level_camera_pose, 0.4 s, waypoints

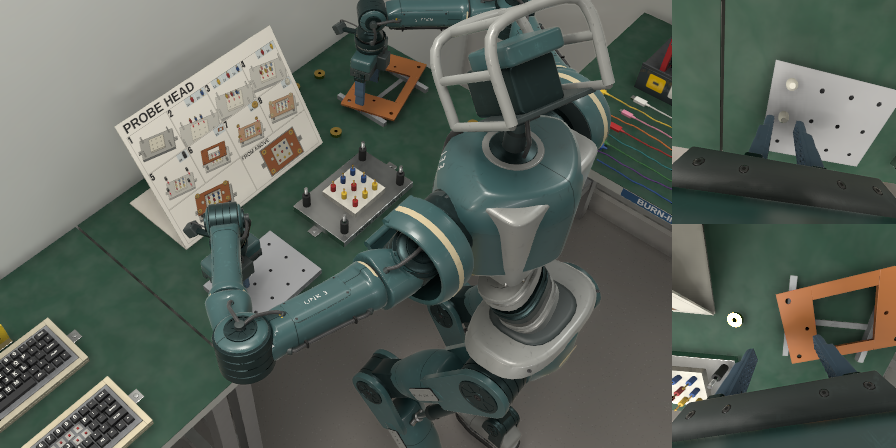R 64 1264 1410, -2 100 -1, 41 1 91, 78. L -203 1304 881, 0 100 0, 68 0 74, 28. Base. Camera 1357, -1 78 62, 100 1 0
R516816603498600499541501591078 L449826470500600500568500574028 B500500500

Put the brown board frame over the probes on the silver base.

R519827609499600499542501591078
